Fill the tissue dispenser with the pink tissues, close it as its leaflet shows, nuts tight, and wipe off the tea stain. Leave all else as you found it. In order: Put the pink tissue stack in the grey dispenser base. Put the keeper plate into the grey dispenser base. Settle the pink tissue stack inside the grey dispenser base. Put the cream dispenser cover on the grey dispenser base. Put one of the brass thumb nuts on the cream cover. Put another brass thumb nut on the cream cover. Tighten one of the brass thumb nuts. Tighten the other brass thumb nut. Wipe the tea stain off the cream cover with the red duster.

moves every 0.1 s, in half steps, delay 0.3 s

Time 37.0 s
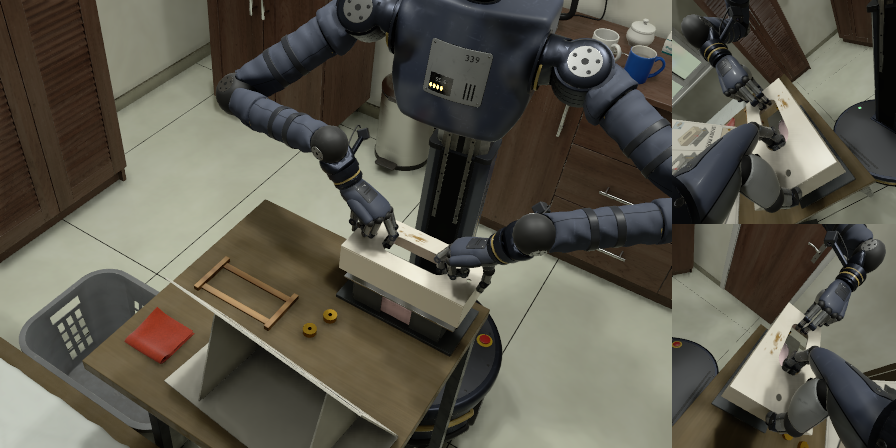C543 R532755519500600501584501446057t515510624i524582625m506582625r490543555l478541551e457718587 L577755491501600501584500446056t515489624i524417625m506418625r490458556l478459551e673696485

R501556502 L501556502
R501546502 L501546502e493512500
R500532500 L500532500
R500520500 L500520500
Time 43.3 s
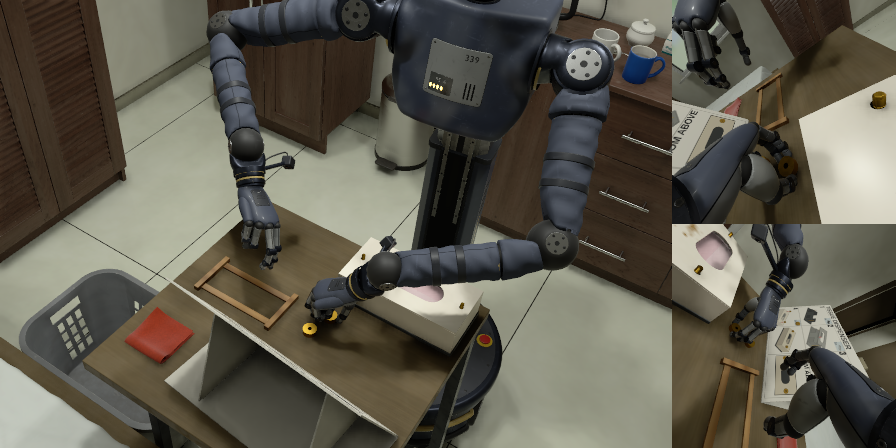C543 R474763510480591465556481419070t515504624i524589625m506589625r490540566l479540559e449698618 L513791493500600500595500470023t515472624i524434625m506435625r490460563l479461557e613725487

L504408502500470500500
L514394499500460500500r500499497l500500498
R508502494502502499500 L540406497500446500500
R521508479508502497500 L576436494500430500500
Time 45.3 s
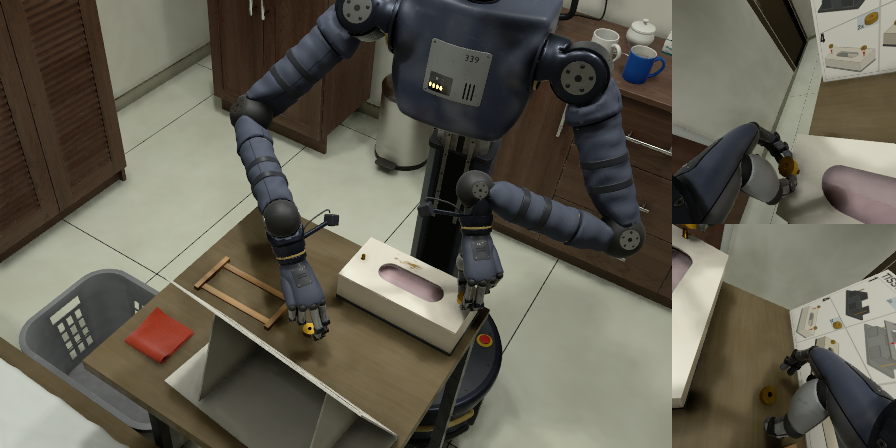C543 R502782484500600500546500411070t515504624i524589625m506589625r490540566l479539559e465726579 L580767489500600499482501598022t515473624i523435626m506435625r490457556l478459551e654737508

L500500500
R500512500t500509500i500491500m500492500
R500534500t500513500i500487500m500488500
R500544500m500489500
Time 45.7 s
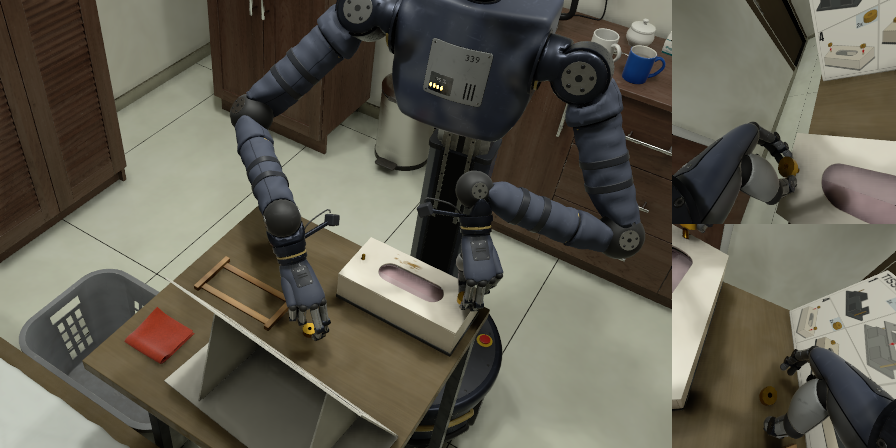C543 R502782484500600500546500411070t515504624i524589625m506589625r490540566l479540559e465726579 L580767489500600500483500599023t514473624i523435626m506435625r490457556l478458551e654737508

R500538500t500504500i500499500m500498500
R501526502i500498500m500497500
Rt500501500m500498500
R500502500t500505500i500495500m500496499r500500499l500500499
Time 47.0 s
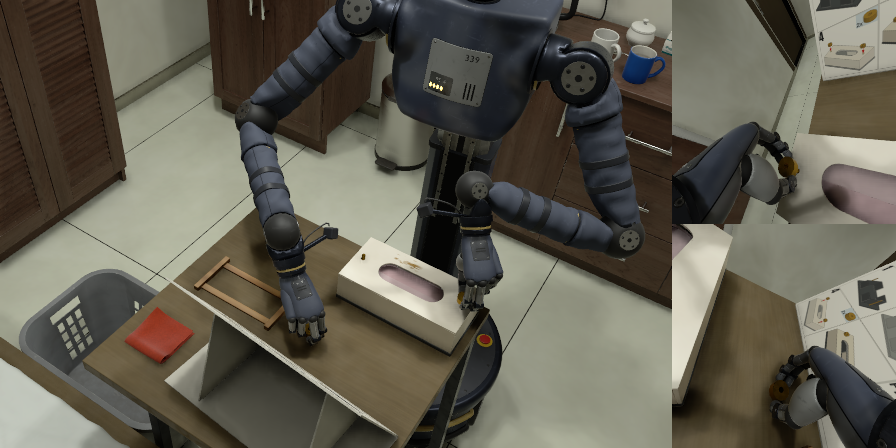C543 R502791484500600500546500411025t515526625i524566626m506565625r490540566l479539560e468729579 L580767489500600500483500599023t514473624i523435626m506435625r490457556l478458551e654737508

Rt501511497i499495498
R500490500500498500500t501512497i499493498m499494498r500500497l501500497
R500474500500492500500t501511498r500500497
R500450500500484500500t501510498l500500498
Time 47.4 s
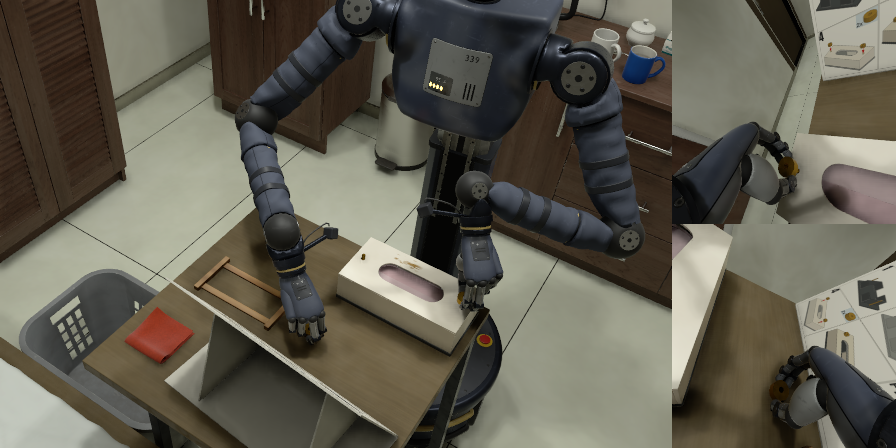C543 R502791484500600500546500411023t515527624i524565625m507564625r490540564l479540558e468729579 L580767489500600500483500599023t514473624i523435626m506435625r490457556l478458551e654737508

R500428500500476500500r500500497l500500498
R501408502500466500500
R506394508500454500500t501511497m500496499r500501497l500501498
R517404522500438500500
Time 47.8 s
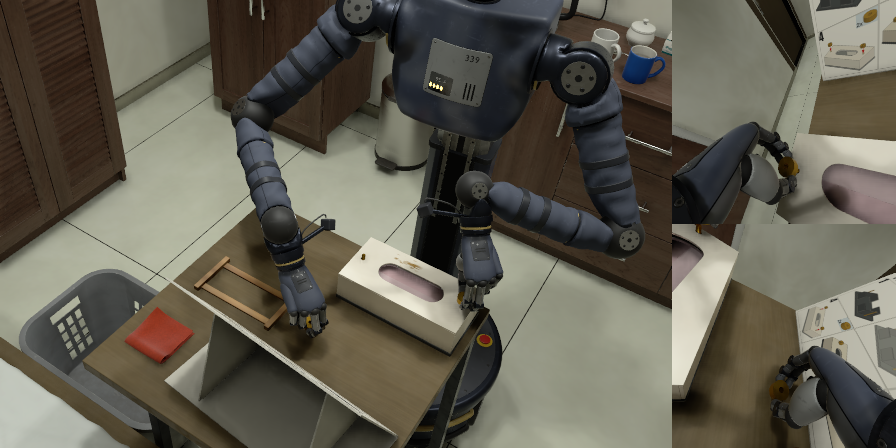C543 R502783484500600500554500416022t515527624i524565625m506563625r490540561l479540555e466726579 L580767489500600500483500599023t514473624i523435626m506435625r490457556l478458551e654737508

R532432541502420499500r500501498l500501498
R543464555502408499500
R549486563502402499500
R551496567502402499500r500501499l500501499
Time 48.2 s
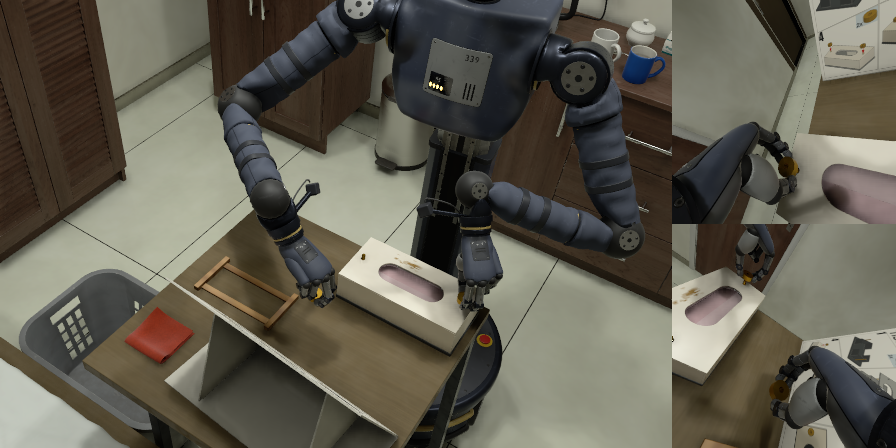C543 R505763487500600499582500443022t515527624i524565625m506564625r490541558l478541553e460718574 L580767489500600500483500599023t514473624i523435626m506435625r490457556l478458551e654737508

R554500567502402499500
R554502567502402499500
R553500568503404500500r500501499e522496453
R551502567501404502500e523496452
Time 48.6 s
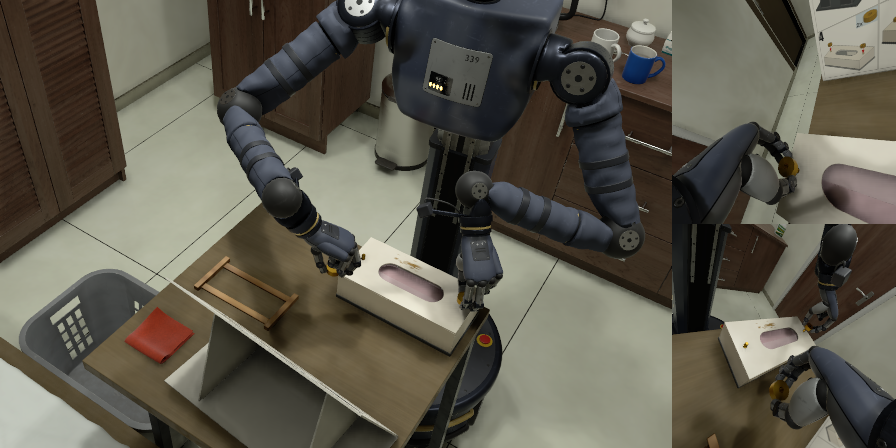C543 R515760501500600499599500510022t515527624i524565625m506564625r490541557l478541552e460715568 L580767489500600500483500599023t514473624i523435626m506435625r490457556l478458551e654737508

R549504563500406500500e525492448
R539516548502414499500e524482446
R522534529503430500500e521472446
R509536511501452502500e518482461
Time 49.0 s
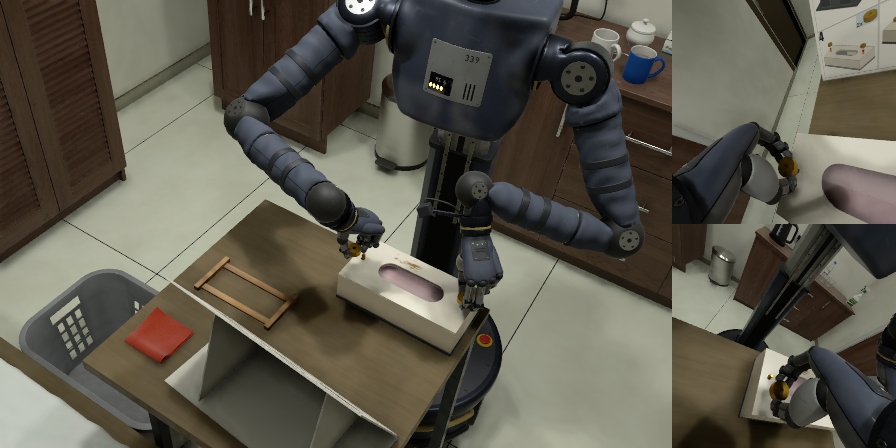C543 R526760515500600499568501573022t515527624i524565625m506564625r490542556l478542551e465715559 L580767489500600500483500599023t514473624i523435626m506435625r490457556l478458551e654737508

R502520503500478500500e509494483
hold
hold
hold
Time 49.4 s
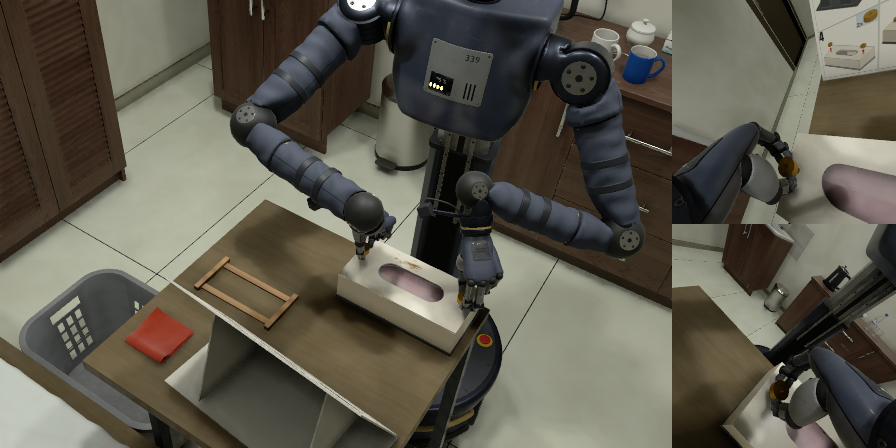C543 R530766521500600500530500596022t515527624i524565625m506564625r490542556l478542551e469711549 L580767489500600500483500599023t514473624i523435626m506435625r490457556l478458551e654737508

R504502502 L498500501
R505504504 L497500502
R504506505 L497502502
R501506502 L498504501
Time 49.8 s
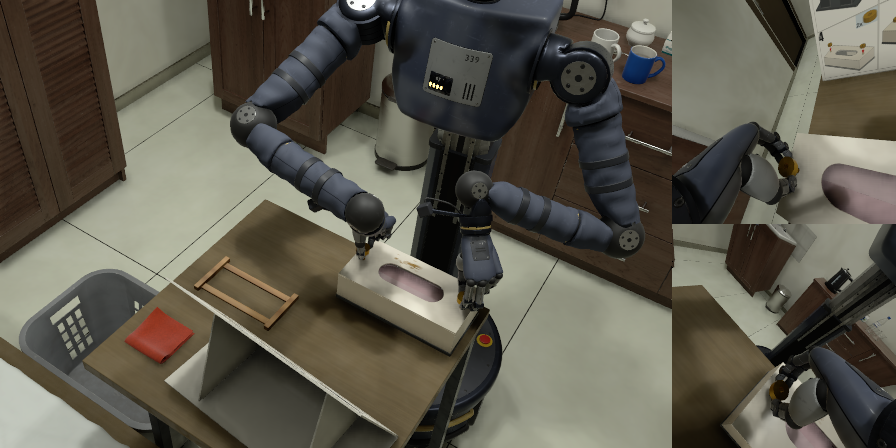C543 R530766521500600500529500596022t515527624i524565625m506564625r490542556l478542551e470711548 L580767489500600500483500599023t514473624i523435626m506435625r490457556l478458551e654737508

R500506500 L500506500
R500506500 L500506500
R501508502 L500508500
R501508502 L500508500
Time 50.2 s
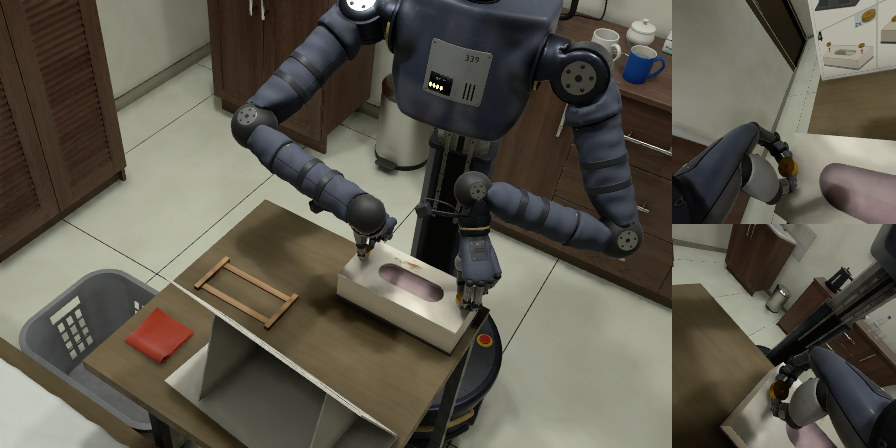C543 R530768521500600500529500596022t515527624i524565625m506564625r490542556l478542551e470711549 L579768490500600500483500599023t514473624i523435626m506435625r490457556l478458551e653738508

R500508500t500511498r499501500 L500508500
R499506498 L500506500
R500504500 L500504500
hold
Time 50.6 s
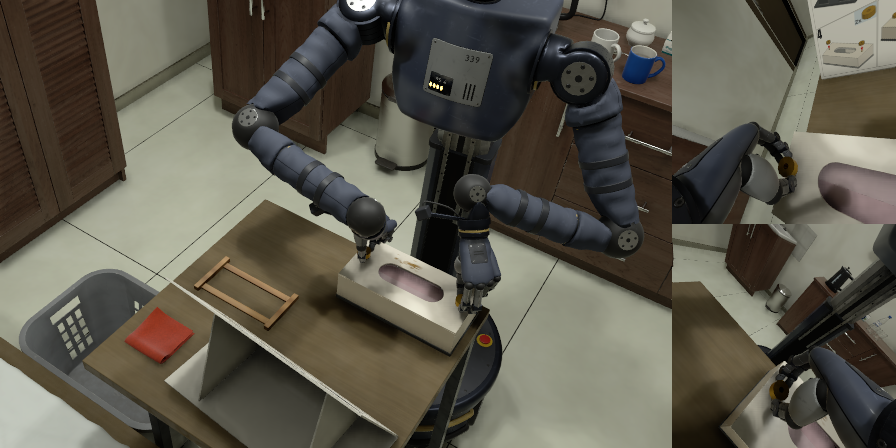C543 R530770521500600500529500596022t515527624i524565625m506564625r490542556l478542551e470712549 L579769489500600500483500599023t514473624i523435626m506435625r490457556l478458551e654738509

Lt502489497m500504499
hold
Rt500513496i499492498m500494497 Lt503487497i499507498m500505499
R500500500500508500500t501519494i498490497m500492496 L498500501500508500500t503482495i499510497m500508498
R500500500500524500500 L500500500500524500500t503481494m500508497
R500500500500562500500t502520494i498489497m500491497 L500500500501562502500t503480494i499511496m500510496
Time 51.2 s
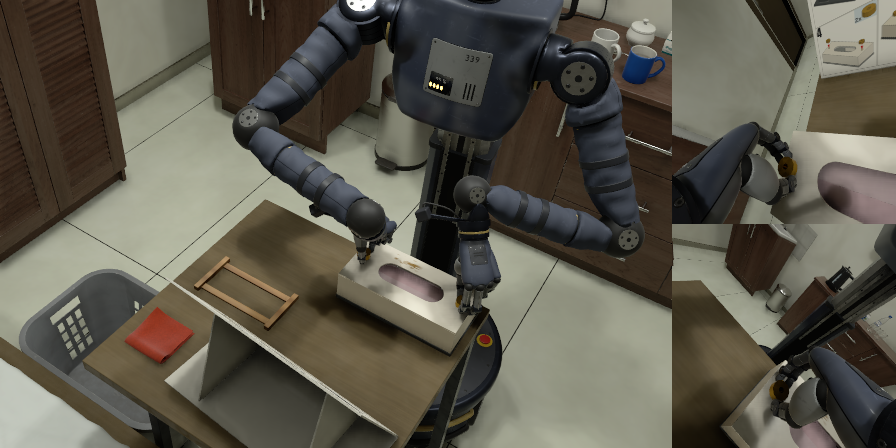C543 R530770521500600500529500596022t515527624i524565625m506563625r489543556l478542551e471712549 L580770489500600500483500599022t514473624i523436626m506435625r490457556l478458551e654738509

R500500500500598500500 L500500500501598502500t502480494e597412455
R502500499500616500500 L502500499500616500500
R500500497500620500500 L502500499500620500500
R500500497499612498500e462500598 L502500499501612502500
